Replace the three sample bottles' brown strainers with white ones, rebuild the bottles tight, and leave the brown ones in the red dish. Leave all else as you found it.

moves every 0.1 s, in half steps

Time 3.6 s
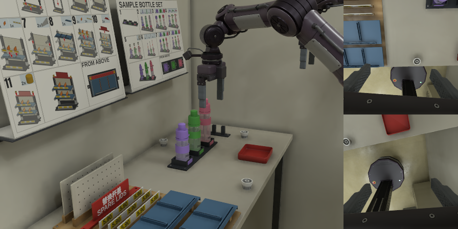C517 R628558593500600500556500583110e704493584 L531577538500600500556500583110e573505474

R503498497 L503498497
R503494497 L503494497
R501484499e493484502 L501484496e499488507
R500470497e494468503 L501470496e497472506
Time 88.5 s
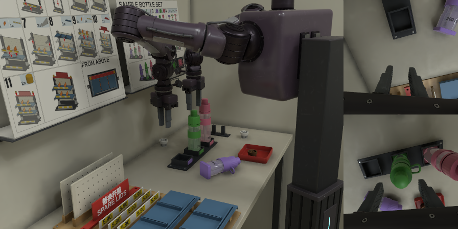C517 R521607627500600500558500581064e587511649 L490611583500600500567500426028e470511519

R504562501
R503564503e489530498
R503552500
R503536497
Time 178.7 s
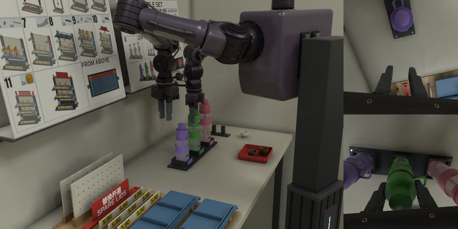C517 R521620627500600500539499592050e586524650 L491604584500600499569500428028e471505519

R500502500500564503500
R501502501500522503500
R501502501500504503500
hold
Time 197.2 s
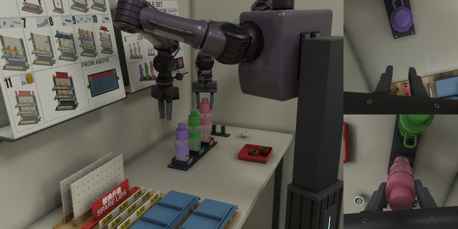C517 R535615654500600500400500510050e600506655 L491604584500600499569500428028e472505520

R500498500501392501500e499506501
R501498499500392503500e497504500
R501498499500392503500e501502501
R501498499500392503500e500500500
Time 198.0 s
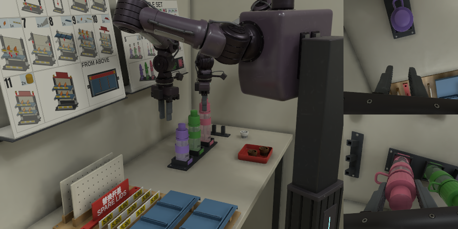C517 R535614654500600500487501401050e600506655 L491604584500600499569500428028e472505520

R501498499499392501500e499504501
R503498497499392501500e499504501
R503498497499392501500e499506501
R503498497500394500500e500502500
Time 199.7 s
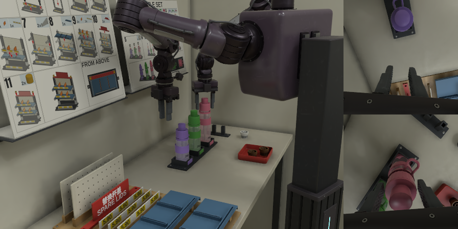C517 R535614654500600500598500522061e598502653 L491604584500600499569500428028e472504520

R503500500499546501500
R503500500499588501500
R503500500500606500500
R503498500500610500500
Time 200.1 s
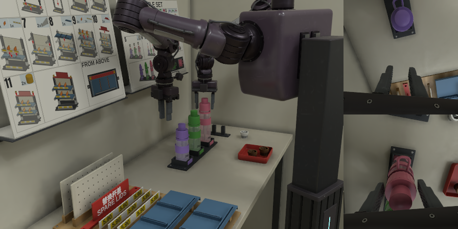C517 R535614654499600500595501467061e600506655 L491604584500600499569500428028e472504520

R504498498499610501500
R504500498499610501500
R503500500500610500500
R501498499500608500500
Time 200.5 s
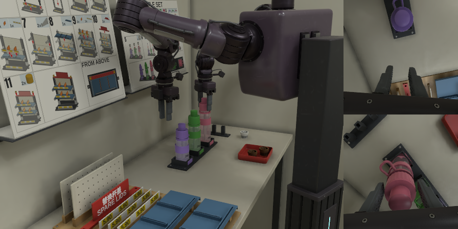C517 R535614654499600500539500408061e603513658 L491604584500600499569500428028e472504520

R501498499500608500500
R503500500500610500500
R504500498499610501500e499516501
R504498498499610501500e496504499
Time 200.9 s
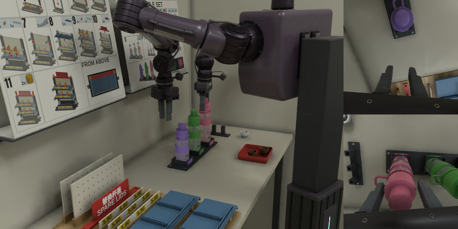C517 R535614654499600500458500409061e604518660 L491604584500600499569500428028e472504520

R504498498500608500500e494496497
R503498497500608500500e496502499
R501498499499610501500e496502499
R503500500499610501500e496502499
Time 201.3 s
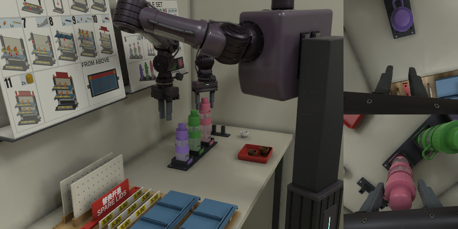C517 R535614654499600500408499460061e604518660 L491604584500600499569500428028e472504520

R503500500500610500500e496502499
R503498497500602500500e496502499
R501498499500562500500
R503498500500522500500
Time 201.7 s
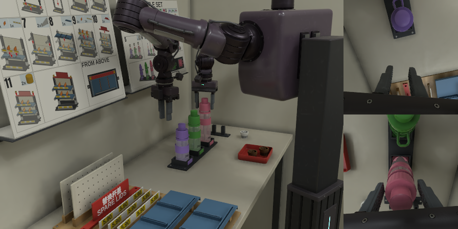C517 R535614654499600500407499537061e604518660 L491604584500600499569500428028e472504520

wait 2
R504500498500500500460
R504500498500500500460
R503498500500500500460
hold
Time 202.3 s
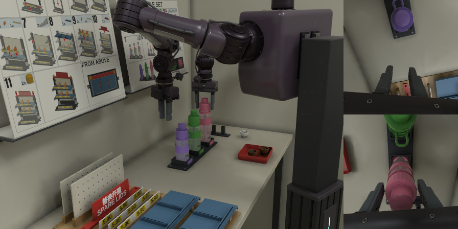C517 R535614654500600500408499539057e604518660 L491604584500600499569500428028e472504520

R501498499500500500460
R503498497500500500490
R503498497500492500490
R504498498500456500490
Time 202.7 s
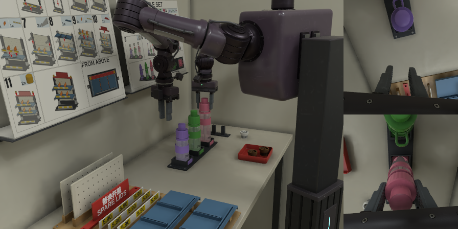C517 R535614654500600501408500538050e604518659 L491604584500600499569500428028e472504520

R504498498500416500500
R503498497500398500500e487474490
R501498499500394500500
R503498500500396500500
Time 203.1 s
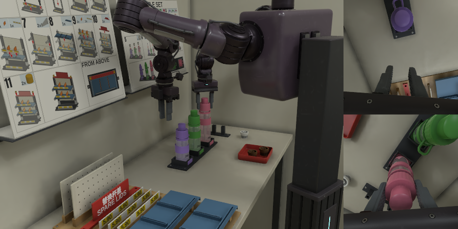C517 R535614654500600500405500467050e603513658 L491604584500600499569500428028e472504520

R503498500500396500500
R503498500500396500500e485472486
R503498497501396501500
R503498497501394501500e490484490
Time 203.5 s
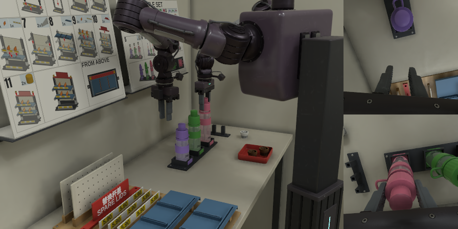C517 R535614654500600500457500410050e601507656 L491604584500600499569500428028e472505520

R501498499501396501500e491494495
R503498500500396500500e496502499
R503498500500396500500e496502499
R503498500501394501500e497502500
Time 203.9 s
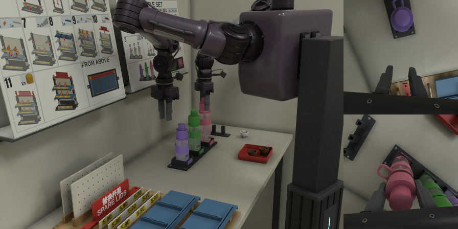C517 R535614654500600500534500406050e600506655 L491604584500600499569500428028e472505520

R503498500501394501500e499504501
R501498499501396501500
R501498499501396501500e491488492
R501498499501394501500
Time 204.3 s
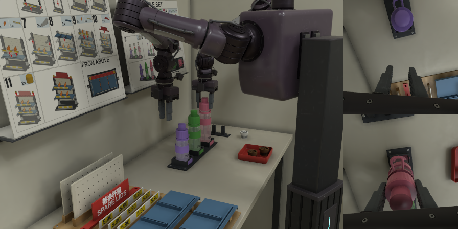C517 R535613654500600500591500459050e600504654 L491604584500600499569500428028e472504520

R501498499500402500500
R501498499499440501500
hold
hold
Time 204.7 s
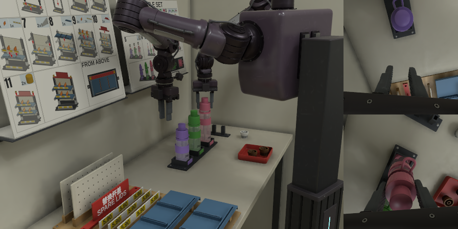C517 R535613654500600500600500505050e598501652 L491604584500600499569500428028e472504520

R501498499500500503500
hold
hold
R501498499500500503511
hold
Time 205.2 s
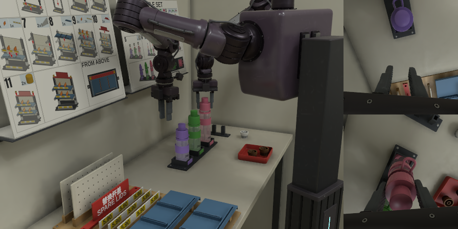C517 R535613654500600500600500505050e598501652 L491604584500600499569500428028e472504520

hold
hold
R504500501500508500500
R504500501500546500500
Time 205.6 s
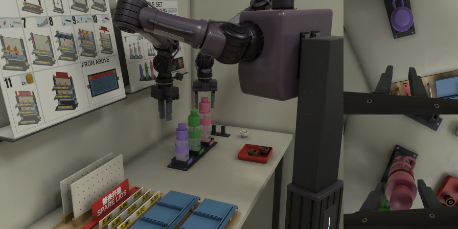C517 R535613654500600500600500498061e598501652 L491604584500600499569500428028e472504520

R504500498499588501500
R503498500499606501500
R503498500500610500500
R504498498500610500500
